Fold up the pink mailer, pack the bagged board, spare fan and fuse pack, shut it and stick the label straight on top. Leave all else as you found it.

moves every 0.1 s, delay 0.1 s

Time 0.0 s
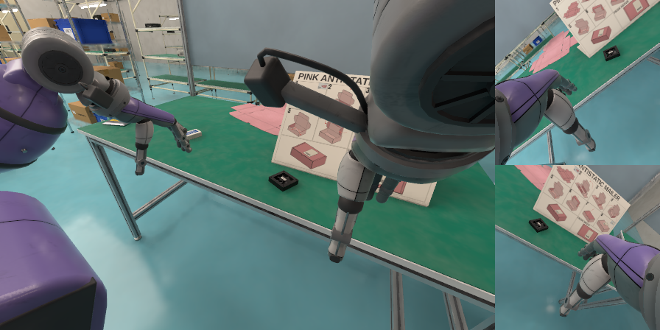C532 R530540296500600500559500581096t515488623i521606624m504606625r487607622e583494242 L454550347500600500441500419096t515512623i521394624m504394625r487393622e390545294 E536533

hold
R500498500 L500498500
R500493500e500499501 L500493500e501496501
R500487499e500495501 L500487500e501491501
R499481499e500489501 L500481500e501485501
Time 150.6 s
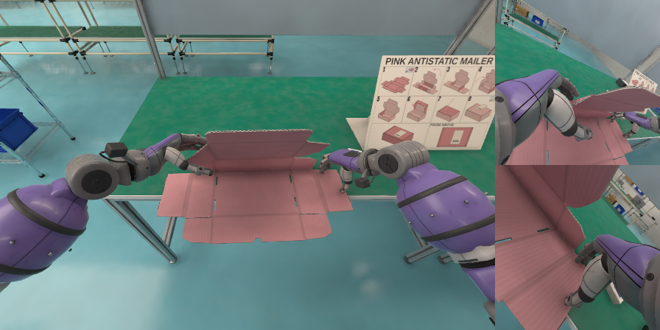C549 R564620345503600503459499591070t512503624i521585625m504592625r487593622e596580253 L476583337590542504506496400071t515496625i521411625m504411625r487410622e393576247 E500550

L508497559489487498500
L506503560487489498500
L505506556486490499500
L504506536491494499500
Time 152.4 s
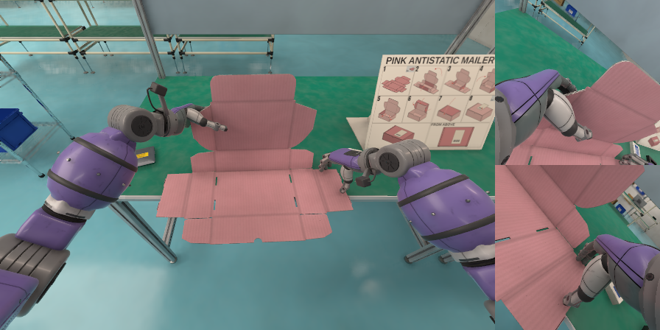C549 R564620345503600502459499591075t515501624i521591625m504592625r487593622e596580253 L479583367590542513526474407071t515496625i521411625m504411625r487410622e412579272 E500550

hold
hold
hold
R500500500
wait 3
L482501499
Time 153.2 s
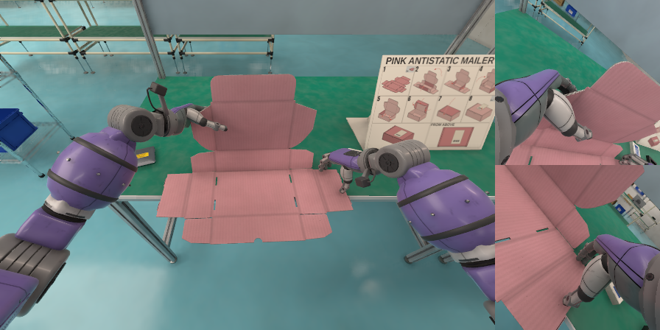C549 R564620345503600503459499591075t515502624i521592625m504592625r487593622e596580253 L479583367590542513526474407071t515496625i521411625m504411625r487410622e412579272 E500550

Ri500501500m500501500 L462501499
Rt500498500i500502500m500502500r500501500 L445500498
Rt500497500i500503500m500503500r500502500 L443500494
L455500475
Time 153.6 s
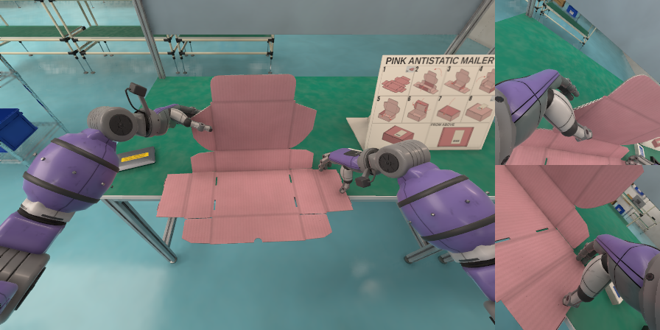C549 R564620345503600503459499591076t515501624i521593625m504593625r487594622e596580253 L466583367590542513526474407071t515496625i521411625m504411625r487410622e406577268 E500550

L473500455500500501500
L492501445504504502500
L502501449509509504500
L507503464514515507500
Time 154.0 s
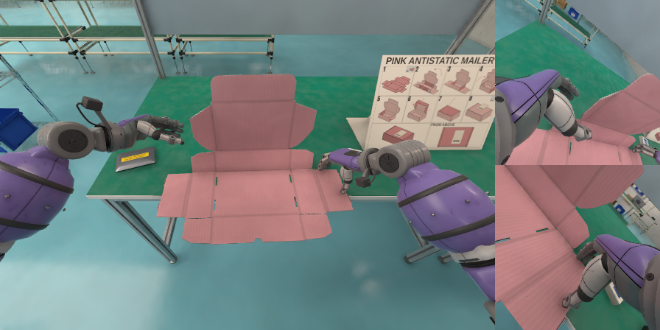C549 R564620345503600503459499591081t515499624i521595625m504595625r487595622e596580253 L453583352589543513525477406071t515496625i521411625m504411625r487410622e393574253 E500550

L508503480518519508500
L508503490520521509500
L508503493520521509500
L508502493520520509500
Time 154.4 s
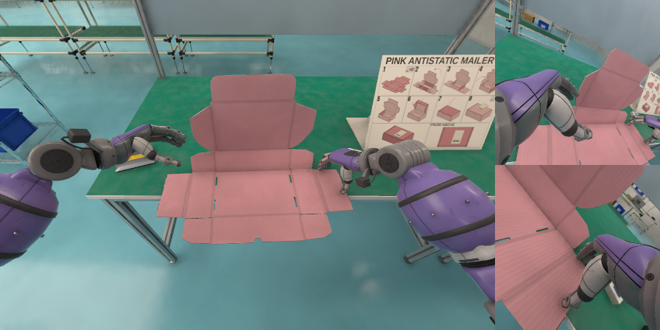C549 R564620345503600503459499591081t515499624i521595625m504595625r487595622e596580253 L456584341586551503503501400071t515496625i521411625m504411625r487410622e390573246 E500550

L508502492520520509500
L508503492520520510500
L508503492520520510500
L508503492520520509500
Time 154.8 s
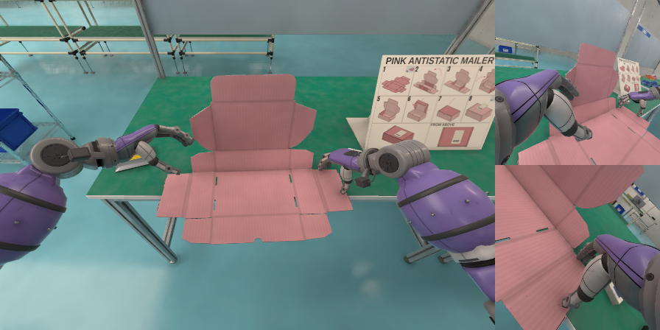C549 R564620345503600503459499591081t515499624i521595625m504595625r487595622e596580253 L459585338579562496473528408071t515496625i521411625m504411625r487410622e394576248 E500550

L507502492520521509500
L508503492521521510500
L508502492521520510500
L508503491520520509500
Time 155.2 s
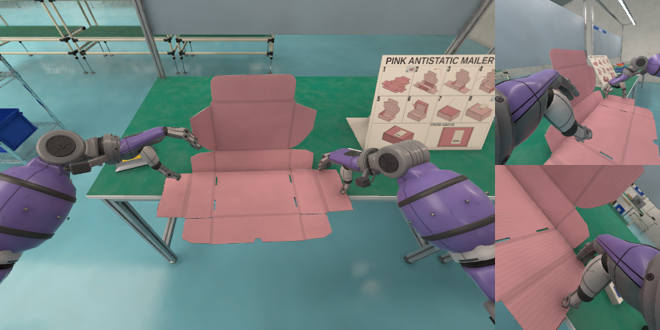C549 R564620345503600503459499591081t515499624i521595625m504595625r487595622e596580253 L462587334568573494444546431071t515496625i521411625m504411625r487410622e397578252 E500550

L508503491520520509500
L509503491520521510500
L511505493519519511500
L518510498516517515500
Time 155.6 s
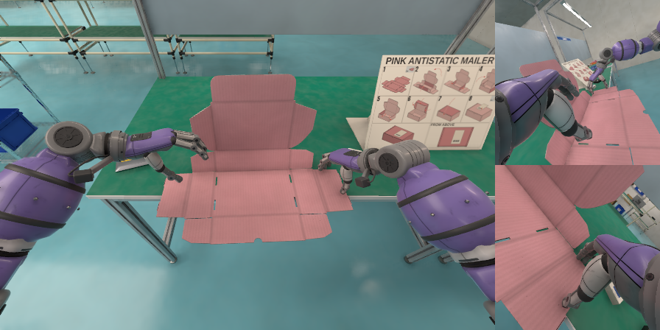C549 R564620345503600503459499591081t515499624i521595625m504595625r487595622e596580253 L465588331557582499423553464071t515496625i521411625m504411625r487410622e400579257 E500550

L527517504512514520500
L538525512506508525500
L544531518501502528500
L544535520500499527500
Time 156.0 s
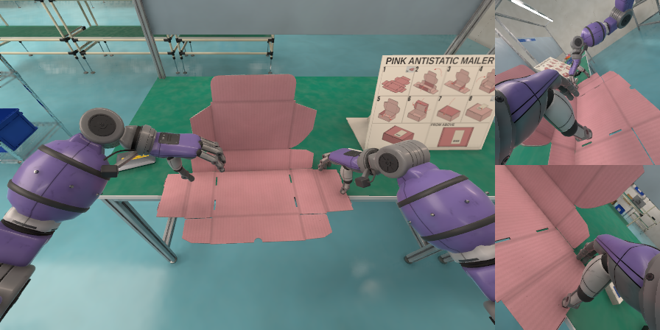C549 R564620345503600503459499591081t515499624i521595625m504595625r487595622e596580253 L474596332533594505406533490071t515496625i521411625m504411625r487410622e405577267 E500550

L538537518500499524500
R500501498499500500500 L524540511500499515500
R499499496 L511540505500499507500
R499484496500502502500 L502534501
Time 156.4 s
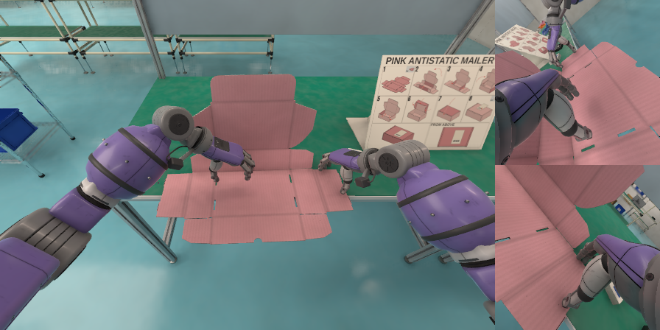C549 R564620345503600502459499591081t515499624i521595625m504595625r487595622e596580253 L488611339501600505401501490071t515496625i521411625m504411625r487410622e420576281 E500550

R500469498500504505500 L500525499
R502470500499509512500 L500517500
R502483501498514518500 L499514499
R502493501498517522500 L499515499
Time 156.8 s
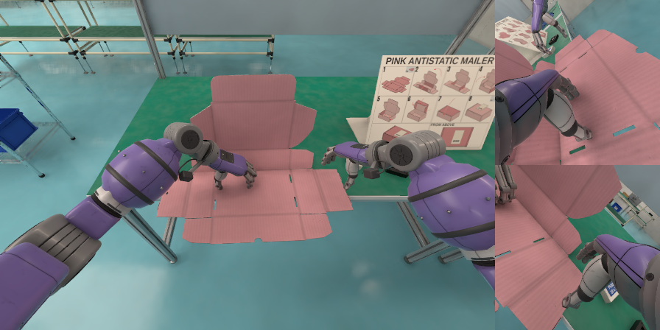C549 R564611344496600502465497593081t515499624i521595625m504595625r487595622e598579253 L489620340500600505401501489071t515497624i521411625m504411625r487410622e422579279 E500550

R501496502499517523500 L498515500t499498500
R501496502499517523500 L498515504499501501500t499497500
R500498502498516521500 L498515509t499496500i500497500
R497503507498513516500 L498515512500501501500
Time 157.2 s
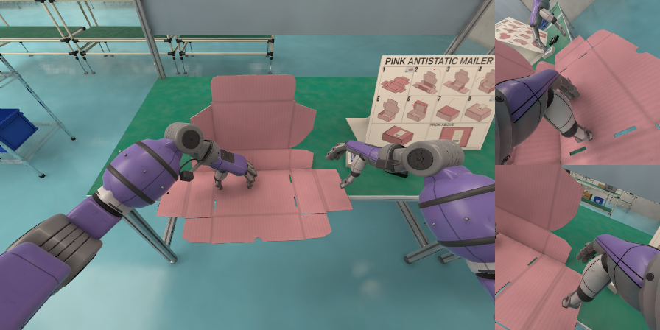C549 R563608345465594505490491599081t515499624i521595625m504595625r487595622e596582248 L489620341501600505401501490072t517498624i522413625m504411625r487410622e422579280 E500550

R492508511499509511500 L498515515501501501500t495494500i498496500
R493507510500505506500 L498515516500501501500i497496500
L497515515500501501500t491493501i496496501
Lt490494501
